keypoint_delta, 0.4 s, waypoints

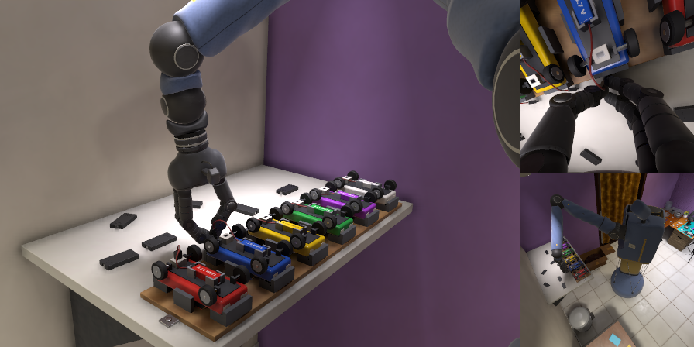R -88 386 804, 17 98 6, -87 17 -46, 0, tips 0 -9 176, 15 7 177, -15 5 178. Base. Camera 1231, 1 31 95, 100 -3 0

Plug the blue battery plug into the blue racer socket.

R492498509514498484515499484t500501500i500499500m500499499 B500500500
